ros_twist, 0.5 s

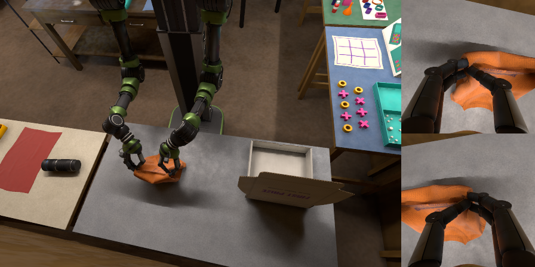R 646 -101 953, 58 6 -81, 0 -100 -7, 0, tips 0 -4 141, 12 7 144, -12 7 145. L 647 63 952, 59 -6 -81, -1 -100 6, 0, tips 0 5 141, 12 -7 144, -12 -8 144. Base. Camera 941 346 1943, -45 -15 -88, -15 98 -9

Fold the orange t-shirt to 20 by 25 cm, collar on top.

right_twist: {linear: {x: 0.081, y: -0.001, z: -0.081}, angular: {x: -0.01, y: 0.18, z: 0.02}}
right_gripper: {position: 0.000}
right_thumb: {thumb_x: 0.000, thumb_y: 0.000, thumb_z: 0.000}
right_index: {index_x: 0.000, index_y: 0.000, index_z: 0.000}
right_middle: {middle_x: 0.000, middle_y: 0.000, middle_z: 0.000}
left_twist: {linear: {x: 0.081, y: -0.001, z: -0.081}, angular: {x: -0.01, y: 0.18, z: -0.01}}
left_gripper: {position: 0.000}
left_thumb: {thumb_x: 0.000, thumb_y: 0.000, thumb_z: 0.000}
left_index: {index_x: 0.000, index_y: 0.000, index_z: 0.000}
left_middle: {middle_x: 0.000, middle_y: 0.000, middle_z: 0.000}
cmd_vel: {linear: {x: 0.000, y: 0.000}, angular: {z: 0.000}}
